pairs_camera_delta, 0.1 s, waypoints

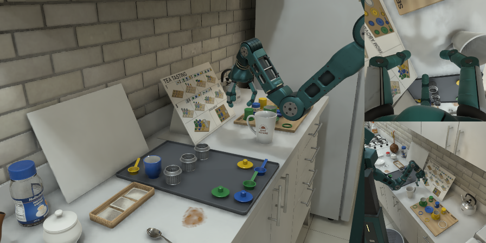R 232 -83 1348, -3 93 38, 24 37 -90, 71, tips 0 -44 152, 38 22 152, -38 22 152. Base. Camera 539, -5 -94 -34

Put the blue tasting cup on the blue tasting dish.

position x=-90 y=+37 z=-83 rotation rx=-0.2 ry=-16.6 rz=-4.4 grip=+1 thumb thumb_x=+0 thumb_y=+0 thumb_z=+0 index index_x=+1 index_y=+0 index_z=+0 middle middle_x=-1 middle_y=+0 middle_z=+0 | base forward=+1 left=+0 turn_left=+0.0
